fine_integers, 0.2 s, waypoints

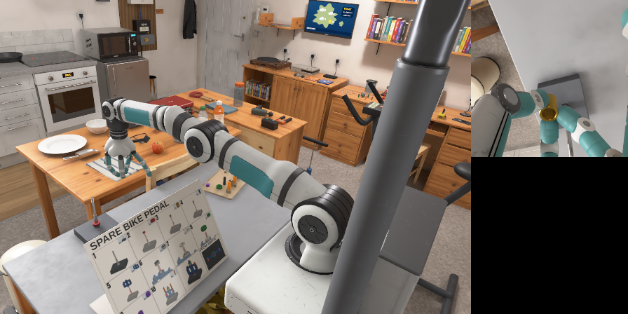R 821 23 1072, 2 0 -100, -34 94 -1, 14, tips 0 -14 147, 94 -31 143, 8 12 147, -9 13 147, -97 -31 142. Base. Camera -116 591 1721, 52 -71 -47, -78 -62 7
82111,2330,107187,-5395,30778,-35,1372,0,-1447,14678,9350,-3051,14286,821,1206,14681,-918,1252,14676,-9687,-3123,14169,0,0,0

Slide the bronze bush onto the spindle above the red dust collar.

82109,2321,107148,-5395,30790,-37,42,0,-950,14344,9401,-3079,14256,466,727,14405,-601,669,14376,-9654,-3111,14190,-12,5229,-1
